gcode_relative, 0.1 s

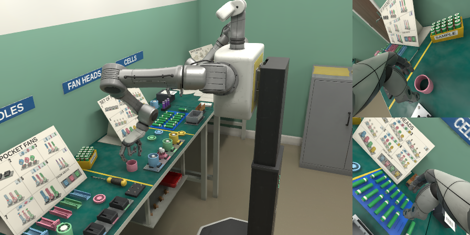R 574 -499 168, 0 0 -100, 96 26 1, 56, tips 13 15 134, 25 87 136, 7 87 136, -11 43 71. L 517 190 81, -1 0 -100, -50 -87 0, 61, tips 12 -12 134, 26 -89 136, 7 -90 135, -11 -43 71. Base. Camera -235 1318 863, 37 -84 -40, -92 -39 -4

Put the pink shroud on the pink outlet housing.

T1 G91 G1 X0.0 Y0.0 Z0.0 A0.0 B0.0 C0.0 S56.3
T2 G91 G1 X0.0 Y0.0 Z0.0 A0.0 B0.0 C0.0 S61.1
